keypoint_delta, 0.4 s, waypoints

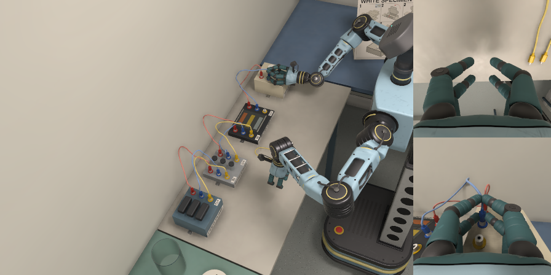R 102 1490 1576, -94 1 34, 34 0 94, 0, tips 19 -6 131, 19 6 132, -19 11 130, -19 -10 131. L 86 1520 989, -4 100 3, 50 0 87, 25, tips 18 21 131, 19 -21 131, -19 -21 131, -19 21 131. Base. Camera 1615, -10 77 63, 99 13 0

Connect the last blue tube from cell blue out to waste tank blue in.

R501507500498504497501504505t499533475i500454457m500458464r500543463 L499500501499500495503500503i500500500m500500500r500500500 B500500500
